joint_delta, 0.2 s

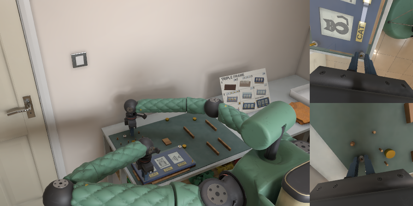R joints 87 -1 -95 55 -90 84 -18, 925 203 26, 0 0 -100, -96 27 0, 19. L joints 113 69 -123 138 87 -77 -24, 516 309 60, 0 0 -100, -100 1 0, 18. Torso joints 500. Base. Camera -443 774 1188, 75 -40 -53, -47 -88 1

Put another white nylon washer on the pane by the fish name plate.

R500499500499500501500495 L500500500500500500500495 B500500500
